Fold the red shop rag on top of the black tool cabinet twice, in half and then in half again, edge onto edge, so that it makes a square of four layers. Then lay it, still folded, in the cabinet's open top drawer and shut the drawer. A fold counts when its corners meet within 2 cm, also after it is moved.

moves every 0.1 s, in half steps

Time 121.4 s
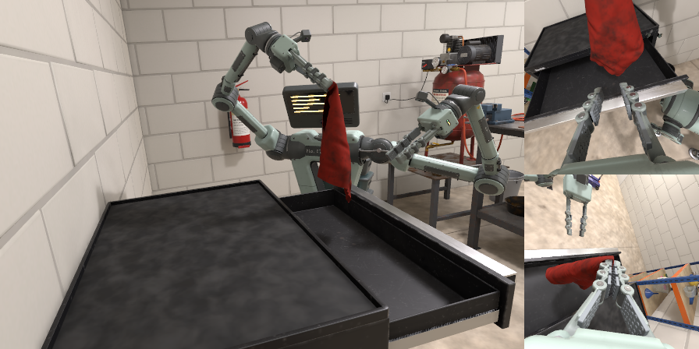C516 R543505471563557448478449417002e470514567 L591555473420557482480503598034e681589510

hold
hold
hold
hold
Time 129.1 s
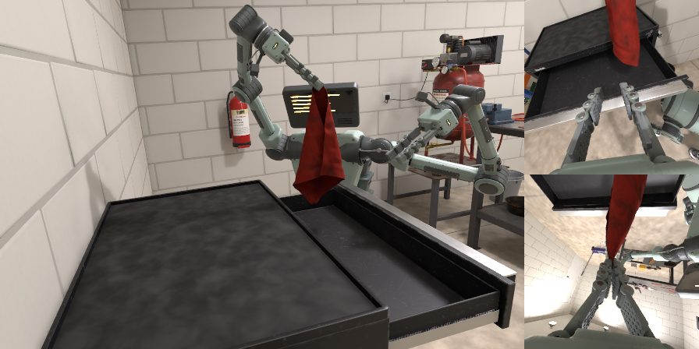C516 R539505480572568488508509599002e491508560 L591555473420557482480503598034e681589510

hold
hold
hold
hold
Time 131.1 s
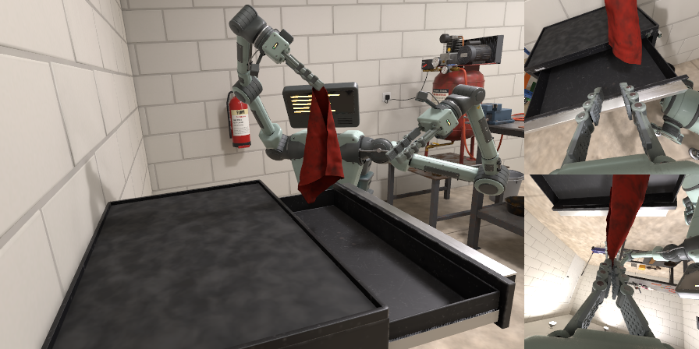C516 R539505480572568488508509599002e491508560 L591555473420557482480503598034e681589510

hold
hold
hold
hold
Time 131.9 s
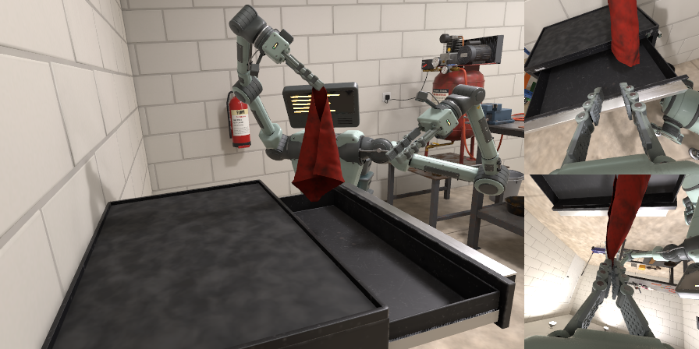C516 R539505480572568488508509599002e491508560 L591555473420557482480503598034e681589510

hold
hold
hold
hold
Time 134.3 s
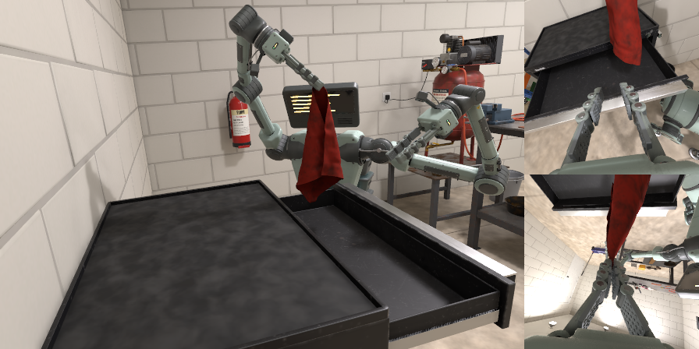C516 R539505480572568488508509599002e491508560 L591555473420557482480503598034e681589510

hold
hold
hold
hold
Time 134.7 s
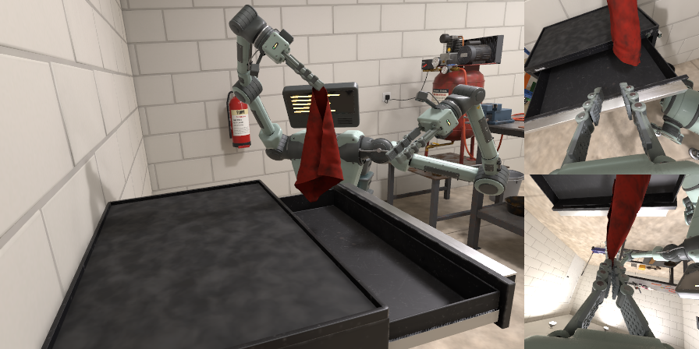C516 R539505480572568488508509599002e491508560 L591555473420557482480503598034e681589510

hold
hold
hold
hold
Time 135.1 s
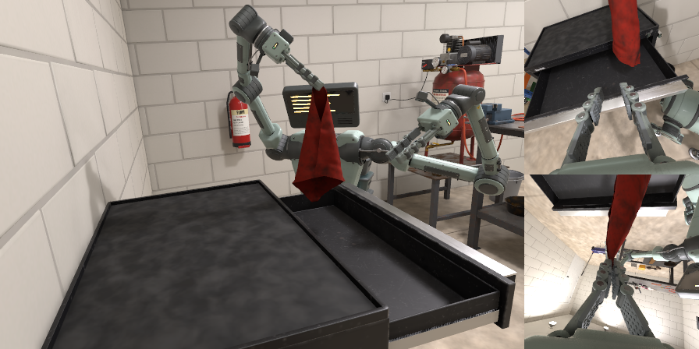C516 R539505480572568488508509599002e491508560 L591555473420557482480503598034e681589510

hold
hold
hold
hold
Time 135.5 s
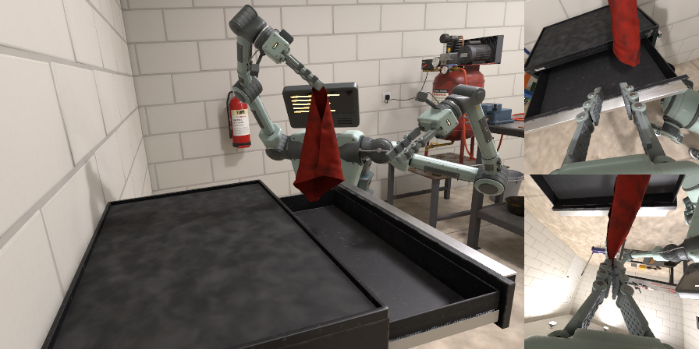C516 R539505480572568488508509599002e491508560 L591555473420557482480503598034e681589510

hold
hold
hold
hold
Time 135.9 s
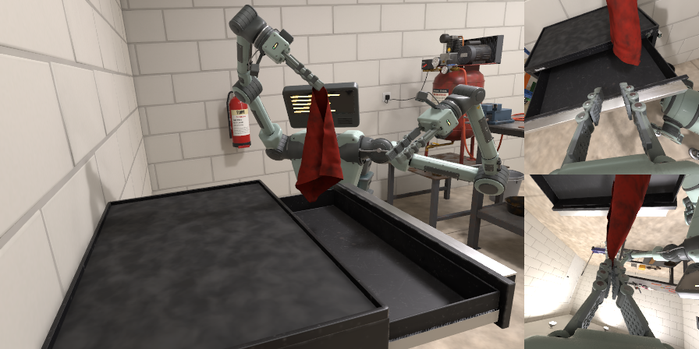C516 R539505480572568488508509599002e491508560 L591555473420557482480503598034e681589510

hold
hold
R503500503496492499500 L500498500499504497500
R504500506492482499500 L501498498499508496500
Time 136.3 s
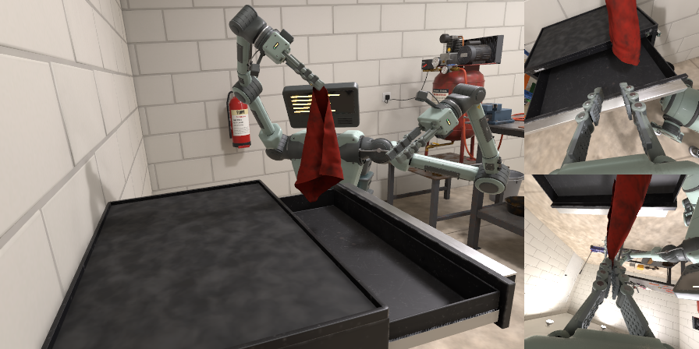C516 R540505481573568490504511599002e491508560 L591554473420558484482504598034e681588510

R506498506488478498500 L499498497500512494500
R508498507486478497500 L499500497498512493500
R508498507487476495500 L498498499498514493500
R508498507487476495500 L499498497498514493500
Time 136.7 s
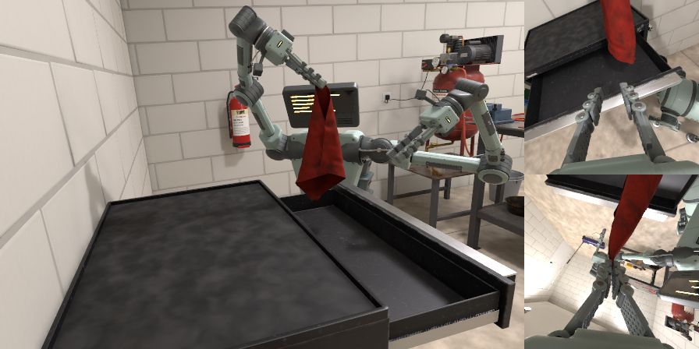C516 R541504482576565496487522597002e492511556 L591554472422563491493505600034e683581511

R508500507485474495500 L498498495499514491500
R507498509483474494500 L499498497498516493500
R509498510481474493500 L499498497500516494500
R510498508481472493500 L499498496500516494500
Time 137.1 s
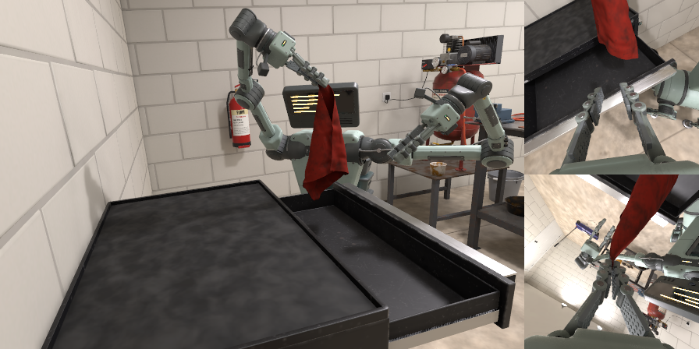C516 R543504484579561503469535588002e493513554 L591554471426567501505505600034e685569514

R509498510482472491500 L499496497498516495500
R509498510480472491500 L497498497499518496500
R509498510478472490500 L497498497500518494500
R511498510479472488500 L499498497500518494500
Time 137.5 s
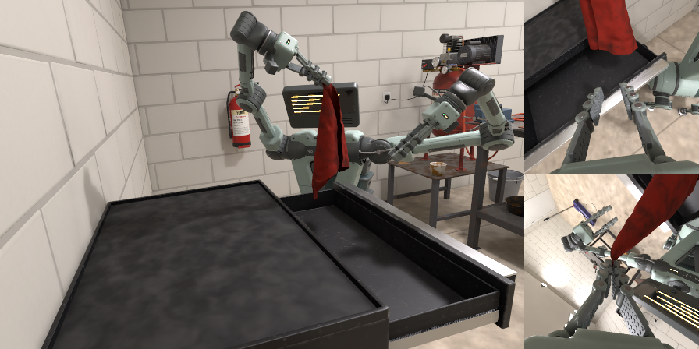C516 R545503486582557511455551573002e494516551 L590553471430570510520505598034e685556516

R511498510479472486500 L499498497499518496500
R510498508479474486500e507506492 L498498495499520496500
R510498508477474486500 L498498495501520498500
R509498510477474486500 L499498497501518498500
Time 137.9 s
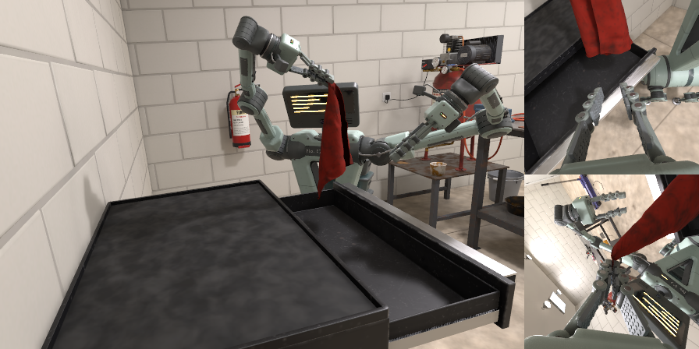C516 R548503488584550519448567553002e495517549 L590553470434572521535504594034e681545516

R511498510477476486500 L499500497501518498500
R511498510476476483500 L497500497501520498500
R509498510476478483500 L497498497503520499500
R507498509479478482500 L499498497503518499500
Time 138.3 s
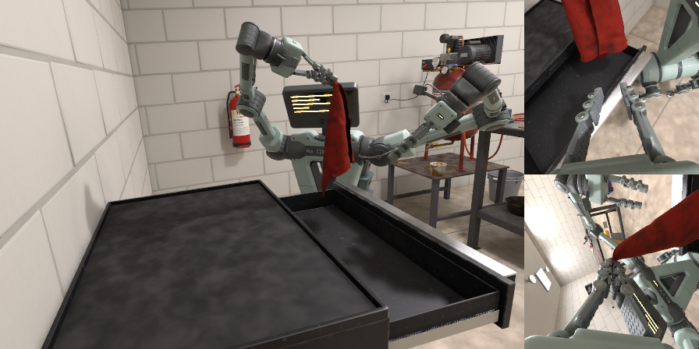C516 R550502491586543526450581530002e494520547 L589552469439572532548502587034e676539513

R509498510479480482500 L499498497502518501500
R510498508479480482500 L497500497502518501500
R507498509477482481500 L497500497502516501500
R510500508479484482500 L497500497502516501500
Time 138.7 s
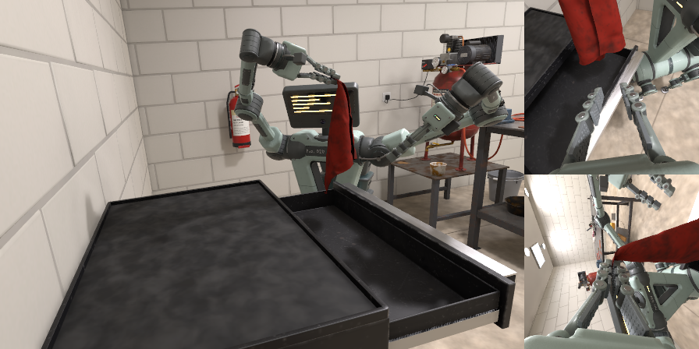C516 R552502493587536533459591508002e492522546 L589552469443571541560501580034e671534510

R507498509481484483500 L499500497504516501500
R508498507481484483500 L499500497504516501500
R510500508481486483500 L499500497503514503500
R508498507483488483500 L497498497503514503500
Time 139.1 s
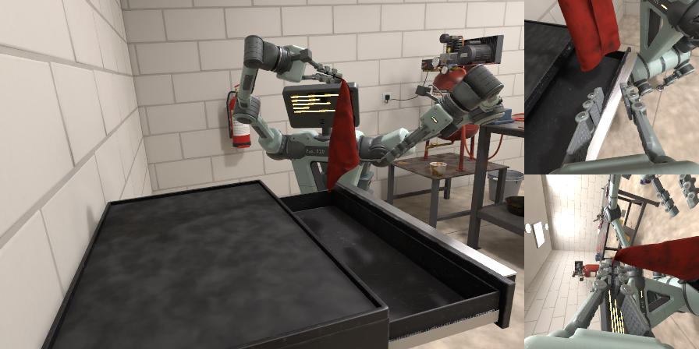C516 R554502494588529538472596491002e490525545 L588552468448569550569500572034e667532506

R506498506484490486500 L499500497502512501500
R506500506486492486500 L499500497502510501500e488506485
R503500503493496491500 L500498500501506503500
hold
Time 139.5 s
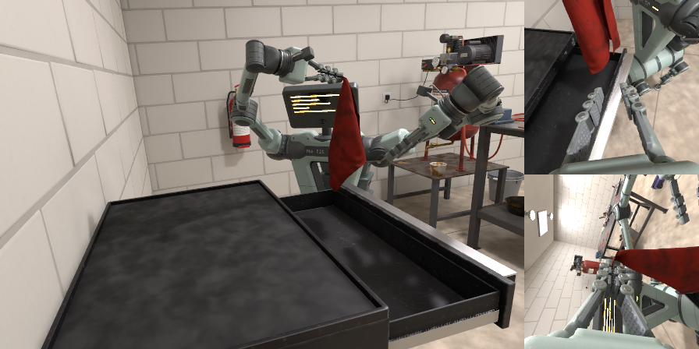C516 R555502495588525540480596482002e488526545 L588552468450568554573500568034e664533503

hold
hold
hold
hold
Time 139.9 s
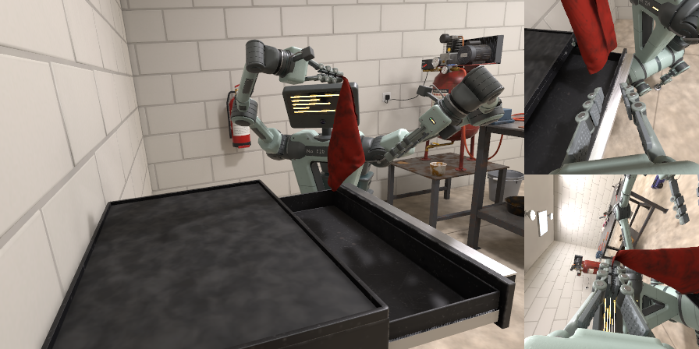C516 R555502495588526540480596482002e488526545 L588552468450568554573500568034e664533503

hold
hold
hold
hold
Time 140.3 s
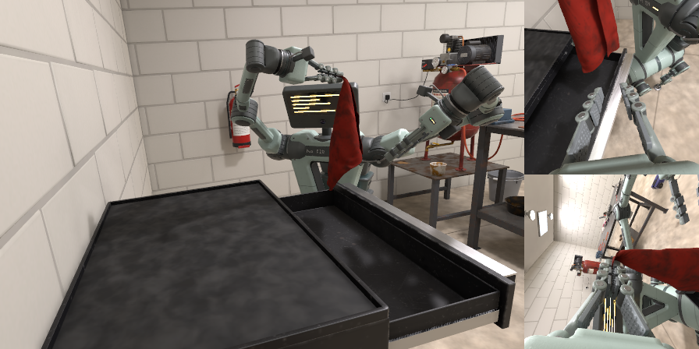C516 R555502495588526540480596482002e488526545 L588552468450568554573500568034e664533503

hold
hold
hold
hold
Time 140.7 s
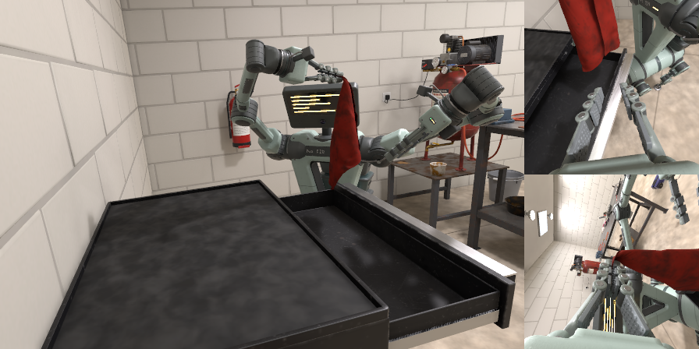C516 R555502495588526540480596482002e488526545 L588552468450568554573500568034e664533503

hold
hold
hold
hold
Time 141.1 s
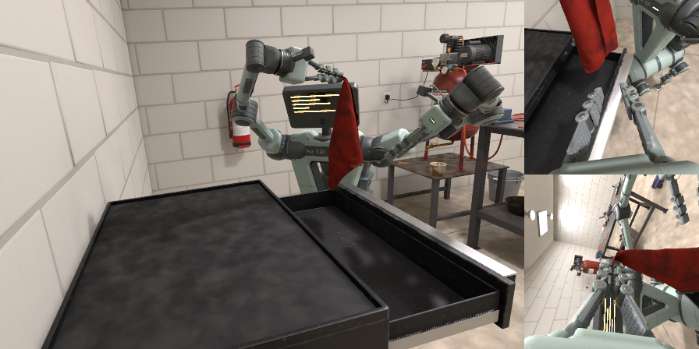C516 R555502495588526540480596482002e488526545 L588552468450568554573500568034e664533503

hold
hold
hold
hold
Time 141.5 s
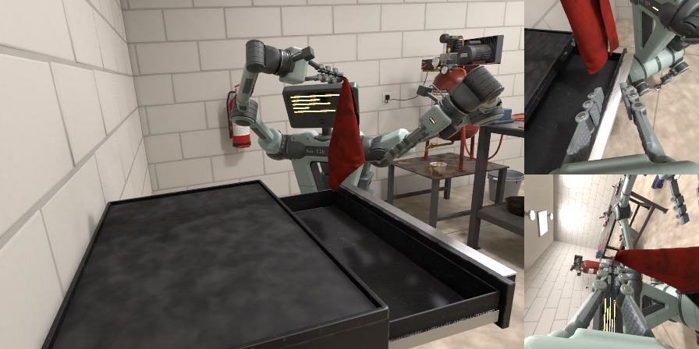C516 R555502495588526540480596482002e488526545 L588552468450568554573500568034e664533503

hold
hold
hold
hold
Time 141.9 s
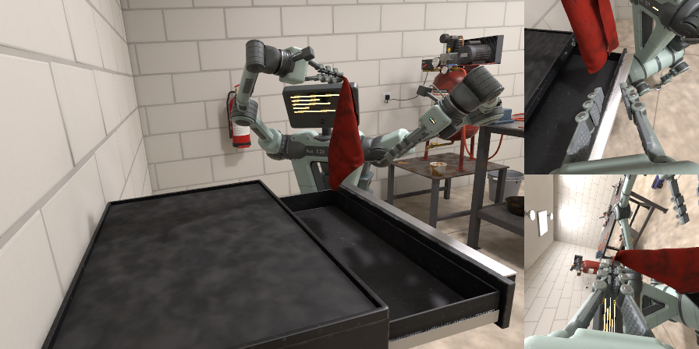C516 R555502495588526540480596482002e488526545 L588552468450568554573500568034e664533503

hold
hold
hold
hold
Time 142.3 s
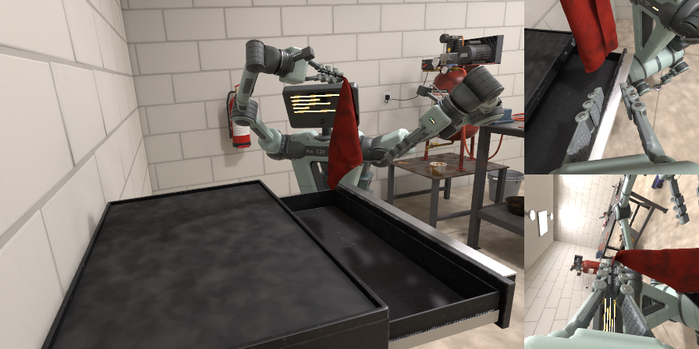C516 R555502495588526540480596482002e488526545 L588552468450568554573500568034e664533503

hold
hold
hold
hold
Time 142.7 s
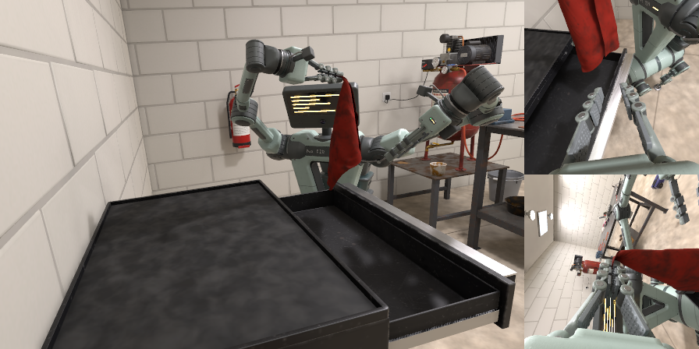C516 R555502495588526540480596482002e488526545 L588552468450568554573500568034e664533503

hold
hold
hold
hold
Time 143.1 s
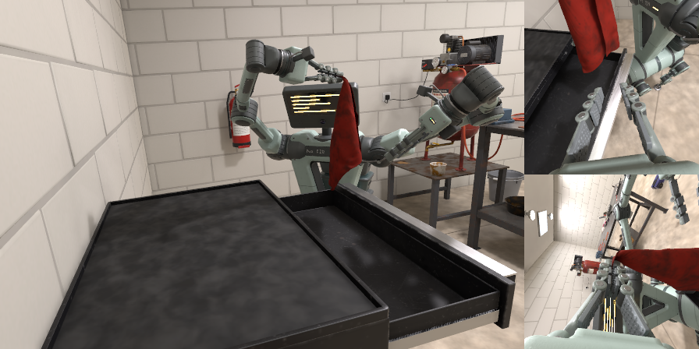C516 R555502495588526540480596482002e488526545 L588552468450568554573500568034e664533503

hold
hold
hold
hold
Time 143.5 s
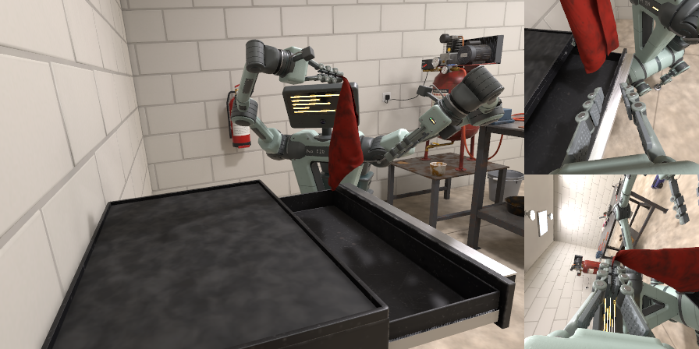C516 R555502495588526540480596482002e488526545 L588552468450568554573500568034e664533503

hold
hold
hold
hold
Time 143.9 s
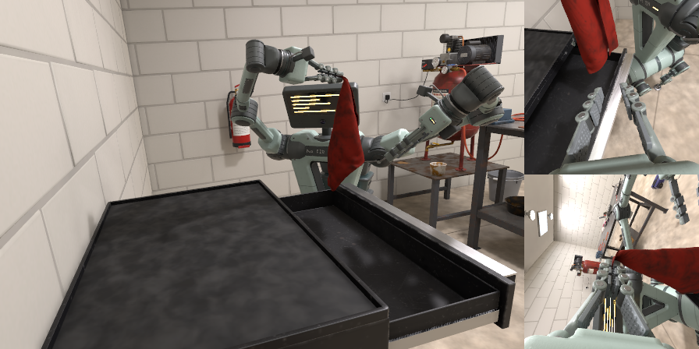C516 R555502495588526540480596482002e488526545 L588552468450568554573500568034e664533503

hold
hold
L497500509498504499500
L491498518499508497500
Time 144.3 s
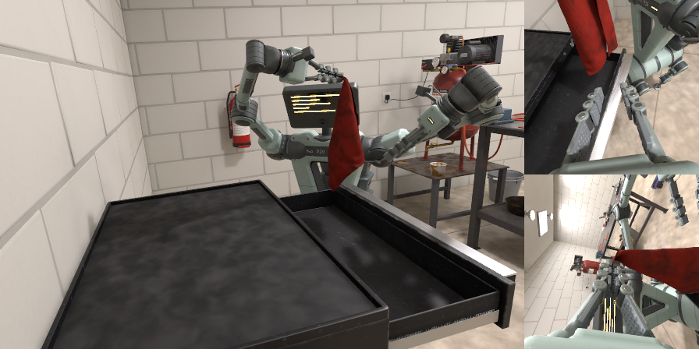C516 R555502495588526540480596482002e488526545 L588552469452569554575500566034e664533504

L488496521499508497500
L488496523496508499500
L488496528496510499500
L488496528499510497500
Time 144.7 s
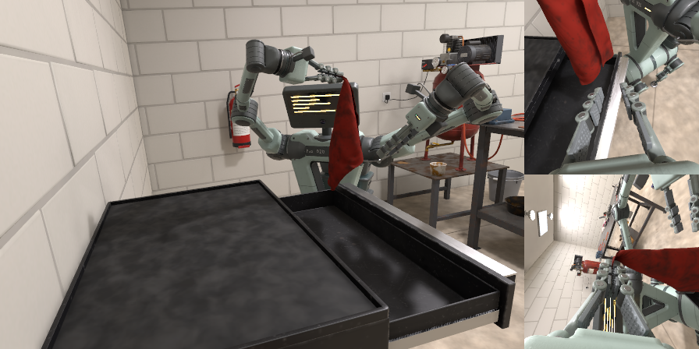C516 R555502495588526540480596482002e488526545 L585551475457571556579500561034e663531504

L486496527499510497500e495500496
L487496525498510499500e498502495
L490496522498510499500e497500497
L491496518498508499500
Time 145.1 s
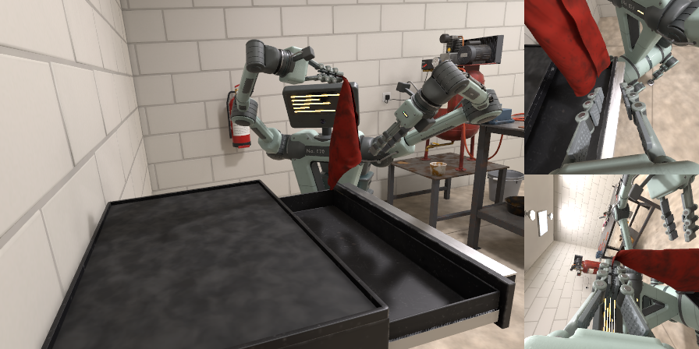C516 R555502495588526540480596482002e488526545 L582550480462572558584500555034e662531503

L494500511
L499498504
hold
L500500500
